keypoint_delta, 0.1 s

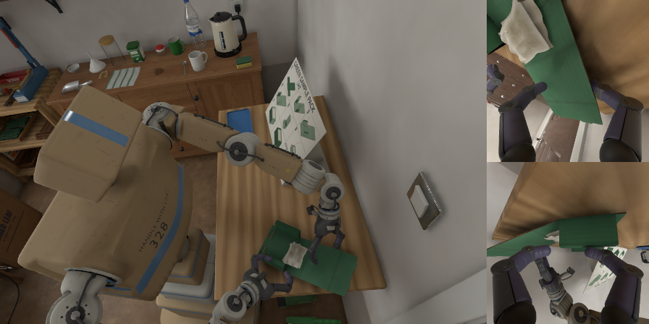R -30 870 257, 52 60 61, -73 -5 68, 49, tips 0 -33 131, 0 33 132. L 113 884 281, -9 85 -52, 81 36 46, 66, tips 0 42 142, 0 -41 143. Base. Camera 922, -13 79 60, 99 16 0

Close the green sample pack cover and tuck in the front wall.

R500509500503501497497500503t500500500i500500500 L499499499494498499500501505t500500500i500500500 B500500500
